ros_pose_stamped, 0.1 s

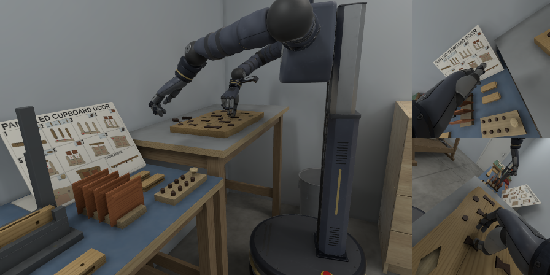R 360 -76 891, 2 10 -99, 19 98 10, 23, tips 15 28 124, 24 66 125, 6 66 125, -10 40 64, -21 39 58. L 467 385 972, 0 0 -100, -100 0 0, 0, tips 64 -96 80, 23 -81 105, 5 -84 111, -13 -78 106, -32 -69 91. Base. Camera 92 1173 1133, 30 -91 -27, -95 -30 -5
right_pose: {position: {x: 0.3598, y: -0.0764, z: 0.8911}, orientation: {x: 0.096, y: 0.994, z: 0.050, w: 0.005}}
right_gripper: {position: 0.0227}
right_thumb: {thumb_x: 0.0152, thumb_y: 0.0281, thumb_z: 0.1239}
right_index: {index_x: 0.0237, index_y: 0.0657, index_z: 0.1252}
right_middle: {middle_x: 0.0062, middle_y: 0.0659, middle_z: 0.1254}
right_ring: {ring_x: -0.0100, ring_y: 0.0401, ring_z: 0.0644}
right_little: {little_x: -0.0213, little_y: 0.0390, little_z: 0.0584}
left_pose: {position: {x: 0.4671, y: 0.3854, z: 0.9722}, orientation: {x: -0.707, y: 0.708, z: 0.001, w: 0.001}}
left_gripper: {position: 0.0000}
left_thumb: {thumb_x: 0.0642, thumb_y: -0.0960, thumb_z: 0.0797}
left_index: {index_x: 0.0232, index_y: -0.0806, index_z: 0.1048}
left_middle: {middle_x: 0.0045, middle_y: -0.0842, middle_z: 0.1108}
left_ring: {ring_x: -0.0134, ring_y: -0.0780, ring_z: 0.1059}
left_little: {little_x: -0.0315, little_y: -0.0686, little_z: 0.0911}
base: {forward: 0.0000, left: 0.0000, turn_left: 0.000}

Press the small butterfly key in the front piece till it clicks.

right_pose: {position: {x: 0.3595, y: -0.0777, z: 0.8776}, orientation: {x: 0.096, y: 0.994, z: 0.051, w: 0.006}}
right_gripper: {position: 0.0236}
right_thumb: {thumb_x: 0.0149, thumb_y: 0.0276, thumb_z: 0.1244}
right_index: {index_x: 0.0237, index_y: 0.0666, index_z: 0.1252}
right_ring: {ring_x: -0.0100, ring_y: 0.0401, ring_z: 0.0661}
right_little: {little_x: -0.0209, little_y: 0.0391, little_z: 0.0589}
left_pose: {position: {x: 0.4666, y: 0.3849, z: 0.9727}, orientation: {x: -0.707, y: 0.708, z: 0.000, w: 0.002}}
left_thumb: {thumb_x: 0.0636, thumb_y: -0.0965, thumb_z: 0.0792}
left_index: {index_x: 0.0233, index_y: -0.0805, index_z: 0.1048}
left_ring: {ring_x: -0.0134, ring_y: -0.0779, ring_z: 0.1059}
left_little: {little_x: -0.0316, little_y: -0.0692, little_z: 0.0917}
